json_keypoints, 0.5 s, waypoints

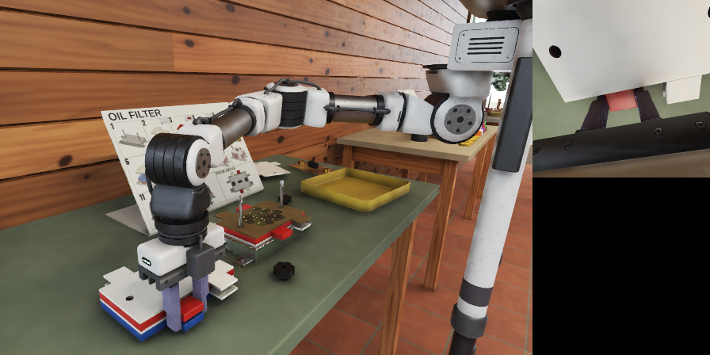R 432 579 21, 0 1 -100, -1 -100 -1, 36. Base. Camera 96 832 346, 59 -76 -29, -79 -62 2
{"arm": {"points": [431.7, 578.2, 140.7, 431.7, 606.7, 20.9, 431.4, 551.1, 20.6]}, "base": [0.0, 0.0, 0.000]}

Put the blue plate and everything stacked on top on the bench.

{"arm": {"points": [432.0, 578.1, 139.7, 432.1, 612.7, 19.9, 431.7, 545.1, 19.5]}}
